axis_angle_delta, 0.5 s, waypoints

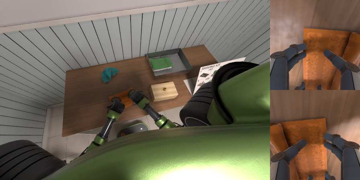R 382 -96 29, 0 0 -100, -99 -15 0, 41, tips 0 -29 146, 12 29 147, -12 29 147. L 360 47 28, 0 0 -100, 99 15 0, 41, tips 0 30 145, 12 -28 146, -12 -28 147. Base. Camera 90 -19 875, 41 -13 -90, -31 -95 0

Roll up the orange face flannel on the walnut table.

right position: 0.1 0.0 -1.3; gripper: 4.1; thumb: 0.0 0.0 0.0; index: 0.0 0.0 0.0; middle: 0.0 0.0 0.0
left position: 0.0 0.1 -1.2; gripper: 4.1; thumb: 0.0 0.1 0.0; index: 0.0 0.0 0.0; middle: 0.0 0.0 0.0
base: 0.0 0.0 0.0
